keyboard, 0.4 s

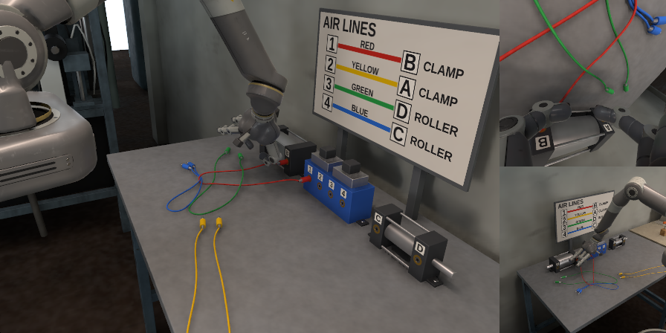R 19 482 1122, -8 84 54, -70 -43 57, 31, tips 0 -28 158, 30 125 157, 0 26 160, -30 125 157. Base. Camera 560, 0 43 90, 100 0 0

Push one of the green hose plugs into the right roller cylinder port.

> a36 r1 w38 k6 q14 l9
